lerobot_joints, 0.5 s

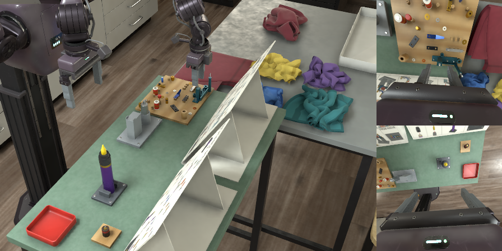R joints 164 36 -146 100 -85 51 128, 442 -288 328, 0 0 -100, 0 -100 0, 110. L joints 120 31 -130 90 -67 26 -34, 539 208 99, -1 0 -100, -2 100 0, 41. Torso joints 749. Base. Camera 1134 -1083 1047, -34 69 -63, 90 44 0
{"right_j1.pos": 163.8, "right_j2.pos": 35.7, "right_j3.pos": -145.6, "right_j4.pos": 100.4, "right_j5.pos": -84.6, "right_j6.pos": 51.4, "right_j7.pos": 128.1, "right_grip.pos": 100, "left_j1.pos": 119.8, "left_j2.pos": 31.2, "left_j3.pos": -129.6, "left_j4.pos": 89.9, "left_j5.pos": -67.0, "left_j6.pos": 25.5, "left_j7.pos": -33.8, "left_grip.pos": 38, "t1.pos": 749.2, "forward.pos": 0.0, "left.pos": 0.0, "turn_left.pos": 0.0}

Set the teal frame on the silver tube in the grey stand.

{"right_j1.pos": 163.7, "right_j2.pos": 35.6, "right_j3.pos": -145.6, "right_j4.pos": 100.3, "right_j5.pos": -84.6, "right_j6.pos": 51.4, "right_j7.pos": 128.1, "right_grip.pos": 100, "left_j1.pos": 119.7, "left_j2.pos": 31.3, "left_j3.pos": -129.9, "left_j4.pos": 89.9, "left_j5.pos": -66.6, "left_j6.pos": 25.2, "left_j7.pos": -34.4, "left_grip.pos": 38, "t1.pos": 749.3, "forward.pos": 0.0, "left.pos": 0.1, "turn_left.pos": 0.0}
